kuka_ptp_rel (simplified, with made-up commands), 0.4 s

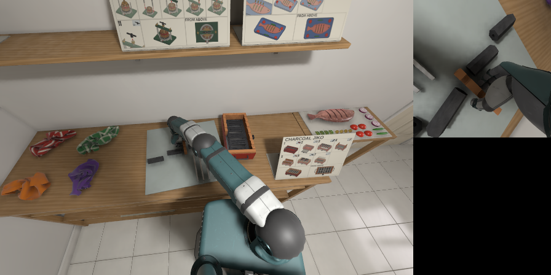R joints -41 90 34 50 -72, 570 413 58, 30 -50 -81, -28 77 -57, 37, tips 15 21 124, 22 73 125, 4 73 126. Torso joints 852. Base. Head 7 55. Camera 12 182 953, 57 7 -82, 12 -99 0

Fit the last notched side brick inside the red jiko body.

PTP_REL {A1 0.00, A2 0.05, A3 -0.04, A4 -0.01, A5 0.00}
GRIP(26.3)
SET_thumb({thumb_x -0.1, thumb_y 4.1, thumb_z 1.0})
SET_index({index_x 0.0, index_y -5.8, index_z 0.3})
SET_middle({middle_x 0.3, middle_y -7.9, middle_z -0.1})
